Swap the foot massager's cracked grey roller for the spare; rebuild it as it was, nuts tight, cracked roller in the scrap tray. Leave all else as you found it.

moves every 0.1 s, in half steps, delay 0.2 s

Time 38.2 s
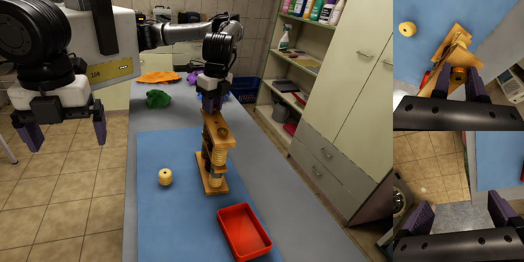C536 R448564324500600500597500525094e368533330 L516584395500600500575500566028e531539476

L500500500500390500500e496484500
L500500500500390500500
L500500500500388500500e496482500
L500500500500388502500
L500500500500390502500e496484502
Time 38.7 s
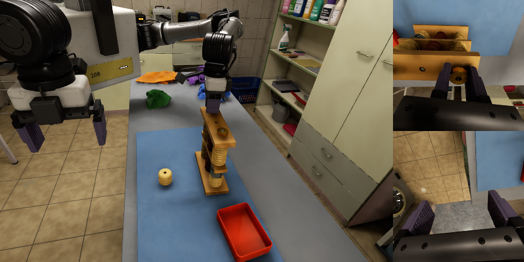C536 R448564324500600500597500525094e368533330 L516584395500600500488500599028e531536476

L500500500500390500500
L500500500500388502500e494482498
L500500500500388502500
L500500500500390502500
L500500498500390502500e494482498
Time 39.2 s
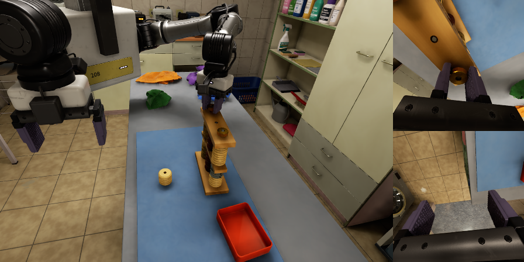C536 R448564324500600500597500525094e368533330 L516584395500600500410500544028e529532476

L500500498500388502500
L500500498500388502500
L500500500500388502500e492482499
L500500500500388500500
L500500498500390500500e488476499
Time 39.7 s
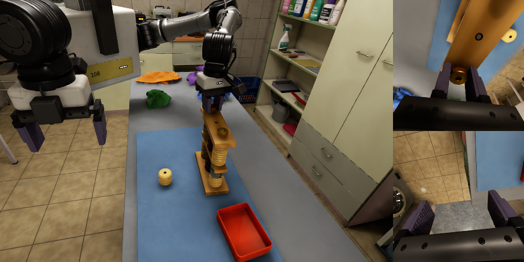C536 R448564324500600500597500525094e368533330 L516584395500600500414501449028e528527476

L500500498498390502500
L502500500498388500500e488474497
L500500500500390500500
L500500500500390500500e486474497
L500498500498388500500
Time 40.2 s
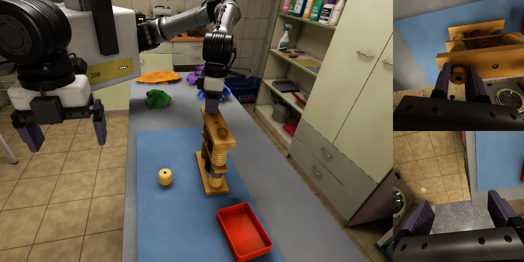C536 R448564324500600500597500525094e368533330 L516584395500600500497500400028e525521475

L500498500498388500500e482470495
L500496500500396500500
L500494500500434500500
L500492500498474500500
hold
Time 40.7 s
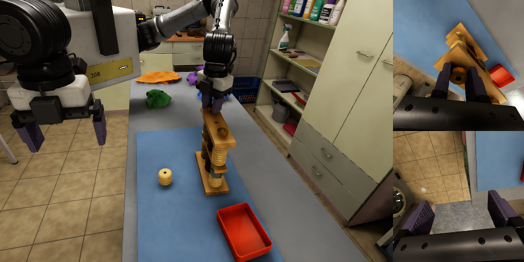C536 R448564324500600500597500525094e368533330 L516584395500600501581500441028e521514473

hold
hold
L502496498
L502498498
L502500498
hold
hold
L502500500500500500511
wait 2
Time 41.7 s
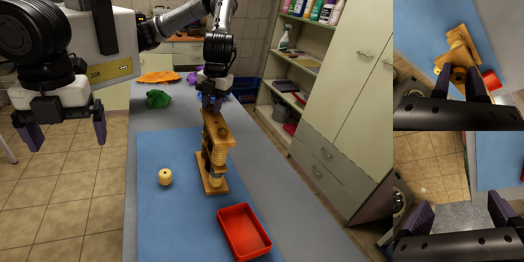C536 R448564324500600500597500525094e368533330 L516584395500600500587500451028e520514473

hold
hold
hold
L500500500500522500500
L500500500500560500500e510514503
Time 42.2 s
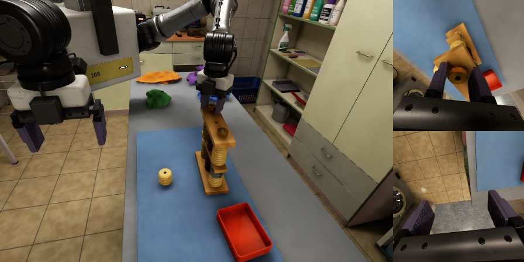C536 R448564324500600500597500525094e368533330 L516584395500600500587500451039e520514473

L500500500500588500500
L500500500500598500500e514522505
L500502500500598500500
L500500500500600500500
L500500500500600500500e512520505
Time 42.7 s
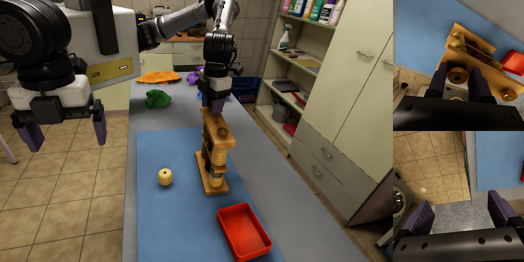C536 R448564324500600500597500525094e368533330 L516584395500600500542500409039e523517474

L500500500498600500500
L500500500500600500500
L500502500500600500500e508520501
L498500500500600500500
L500500500500600500500
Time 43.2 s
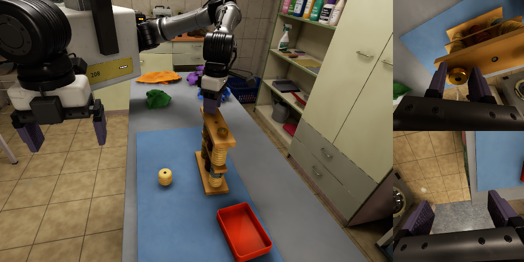C536 R448564324500600500597500525094e368533330 L516584395500600500455500411039e526524475

L500500500500600500500e506516502
L500500500500600500500
L500498500500578500461
L500500500500538500500
L500502500500508500500
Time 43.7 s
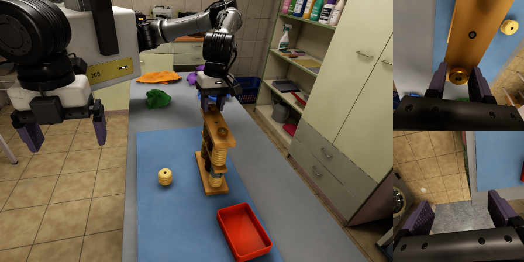C536 R448564324500600500597500525094e368533330 L516583395500600500402500479039e528528476

L500500500500496500500
L500500500500472500500
L500500500500434500500e494482500
L502500500500402500500
L500500500500388500500
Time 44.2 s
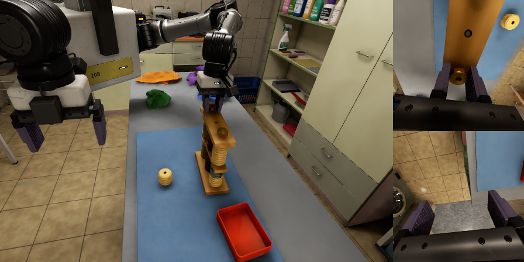C536 R448564324500600500597500525094e368533330 L516584395500600500402500480029e529529476

L500500500500384500500e490476499
L500498500500384500500
L500498500500384500500
L500500500500384500500e488476495
L500500498500384500500
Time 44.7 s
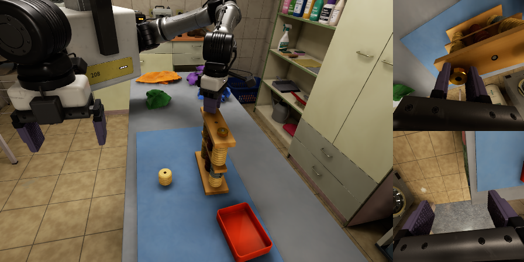C536 R448564324500600500597500525094e368533330 L516584395500600500469500405029e526523475

L500498498500384500500e483472493
L500498498500382500500
L500496498500384500500e479468493
L500494498500408500500
L500494498498452500500
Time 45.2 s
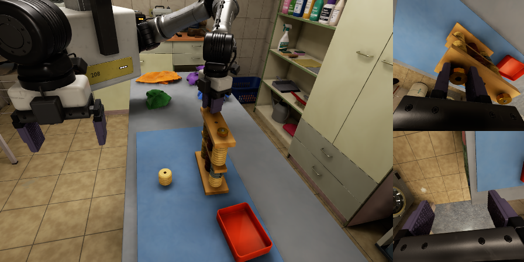C536 R448564324500600500597500525094e368533330 L516584395500600500559500419029e523517474

hold
hold
hold
R506500504500506500460 L500486498
R517502509500512500460 L500472502500502500500
R531504518500522500460 L497464512500508500500
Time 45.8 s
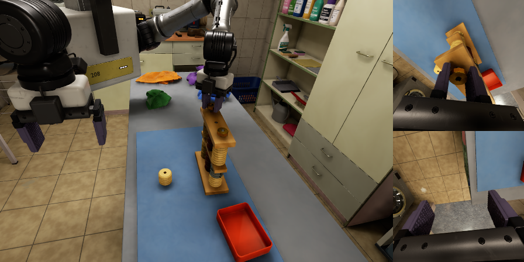C536 R448564324500600500597500525094e368533330 L516583395500600500587500450029e520513474

R544504523500530500460 L496464528500516500500
R550506529500536500462 L491478549500528500500
R550506531500538500500 L488494563500536500500e514488557
R550506531500538500500 L486508563502538500500e514494555
R552506528500538500500 L488516557502538500500e515504549
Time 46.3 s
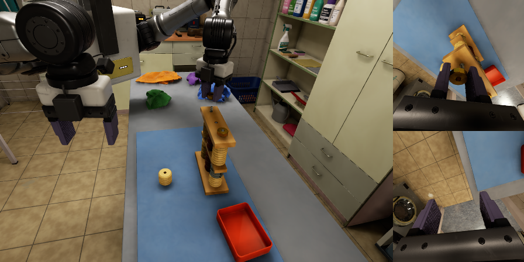C536 R456564329500600500600500503064e376532331 L515576401500600499581499441029e521510480

R552506528500538500500 L491526549500540500500e519514541
R552506530500538498500 L493534543500540500500e518518535
R552506530500536498500 L492546535500540502500e520524523
R552506528500536500500 L494554526500540502500
R552504528500538500500 L497562518500540500500
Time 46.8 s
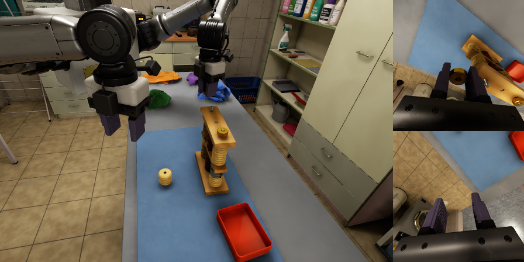C536 R470566336500600500595500469044e389529333 L513581415501600500555499416029e526511493

R552506530500538500500 L497568514500538500500
R550506531500538500500 L497572510500538500500
R550506529500538500500 L499572510500540500500
R552506528500538498500e548490525 L499572510500540500500e511536491
R552506528500538498500 L499572512500540500500
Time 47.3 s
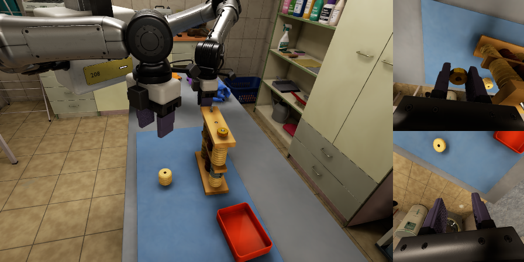C536 R484568344499600500579500439044e403528338 L512597420500600500522500403029e531521494

R552504530500538500500 L497572510500540500500
R550506531500536500500 L499572510500538500500
R550506531500536500500 L499574510500538498500
R550506529500538498500 L499578510500536500500
R552506528500538498500 L498578506500526500500e514566495
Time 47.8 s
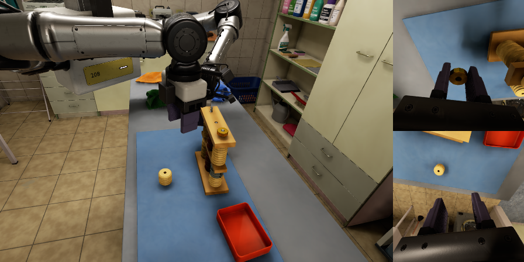C536 R497569351500600500554500416044e416527345 L511616423500600500486500401029e534532491

R552506528500538500500 L500572504498514500500
R550506529500536500500 L500554502
R548506527500534500500 L500532500
R538504521500526500500 L500514500
R523502514500518500500 L500504500
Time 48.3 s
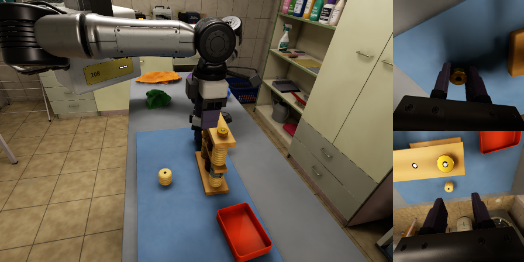C536 R511571358500600500523500403044e429527353 L511635424500600500467500406029e537546489

R510500505
hold
hold
hold
R511510507500506500500 L500500500500500500516
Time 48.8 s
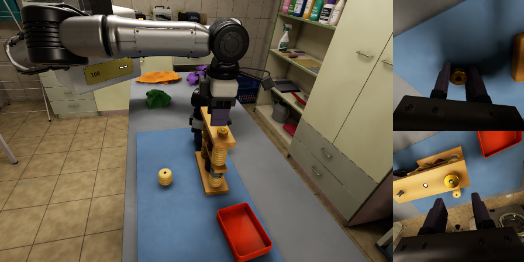C536 R516571362500600501509501400044e435528358 L511637424500600500467500406029e537547489

R521522513500510500500
R527530516500514500500
R525526512498520500500
R515516509498550500500
R506506504500582498500
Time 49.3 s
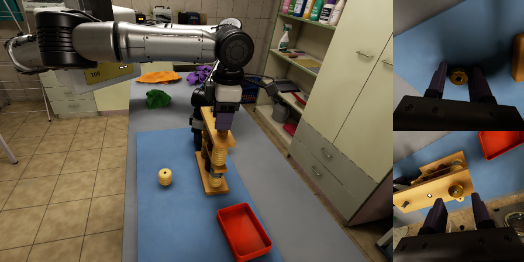C536 R521576364500600501501501400044e438531361 L511637424500600500467500406044e537547489

R500500500500600498500
R498500498500604500500
R500500500500604500500e501484510
R500500500500606500500
R500498500500606500500
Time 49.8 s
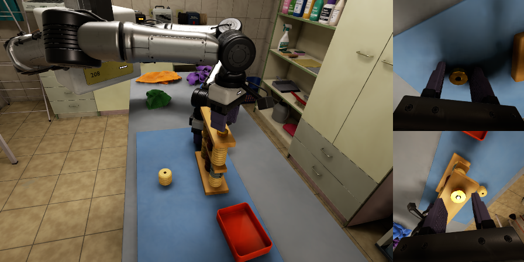C536 R522577365500600500438500421044e440530363 L511637424500600500467500406045e537547489

R500500500500606500500 L500496500
R500500502500604500500 L500482500
R500500502500604500500 L500466500
R500500500500604500500 L500458500
R500500500500606500500 L500460500
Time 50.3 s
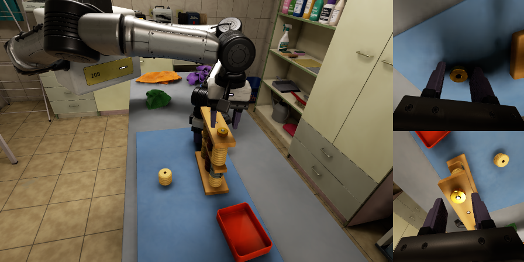C536 R522577365500600500400500504044e440527365 L511635424500600500467500406045e537546489

R500500500500606500500 L500474500e496478500
R500500500502598500500 Le498488498
R500500498500562500500
R500500498500524500500
R500500502
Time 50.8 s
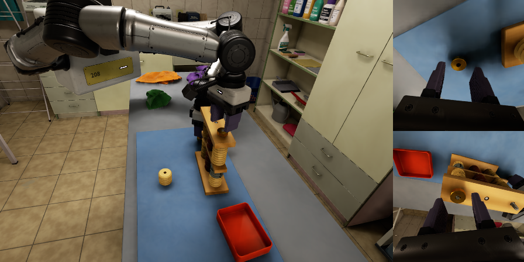C536 R522577365500600500449500586044e440524367 L511628424500600500467500406045e537541491

hold
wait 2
R500516500
R500530498
R500540498
R500536498
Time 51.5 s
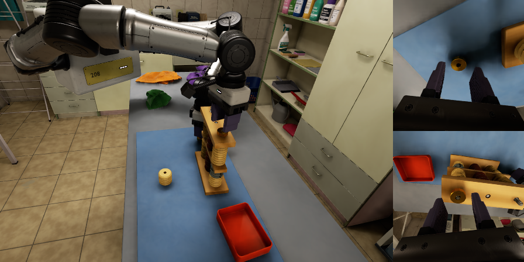C536 R522578365500600500452500588044e440524367 L511628424500600500467500406045e537541491

R500524500
R500508500
hold
R500500500500500500460
R500500500500500500460
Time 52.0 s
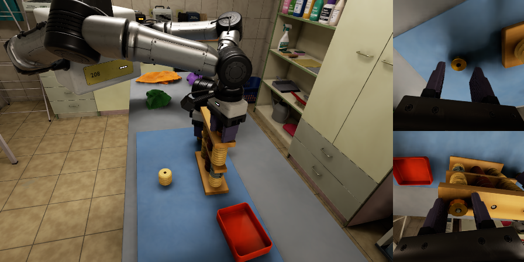C536 R522585365500600500452500588044e441527366 L511628424500600500467500406045e537541491

R500500500500500500460
hold
R500500500500500500463
hold
hold
hold
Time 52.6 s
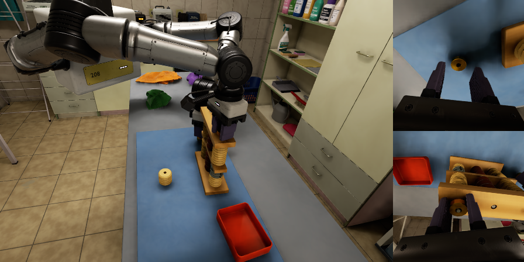C536 R522585364500600500452500588028e441527366 L511628424500600500467500406045e537541491

R500500500500482500500
R500500500500468500500
R500500500500474500500
hold
hold
R500500500500452500500
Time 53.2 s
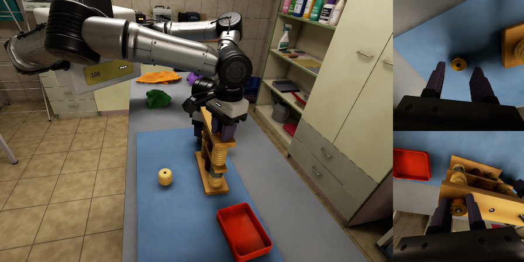C536 R522585364500600500440500580027e441528366 L511628424500600500467500406045e537541491

R500500500500406500500
R500500500500384500500e500510494
R500500500500384500500
R500500500500384500500
R500500500500382500500
